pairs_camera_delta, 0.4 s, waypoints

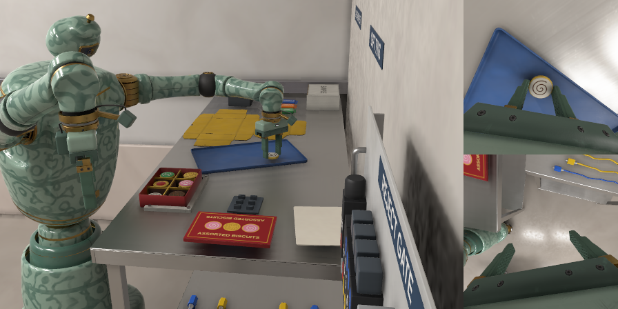R -265 64 944, 3 93 36, 26 34 -90, 110. L 141 -5 1762, 3 94 34, -81 22 -54, 46. Base. Camera 651, -3 -94 -35

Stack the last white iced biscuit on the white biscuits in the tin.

R: position x=+0 y=+0 z=+0 | L: position x=-44 y=-33 z=-49 rotation rx=+0.0 ry=+0.0 rz=-0.1 grip=-2 | base forward=+0 left=+0 turn_left=+0.0
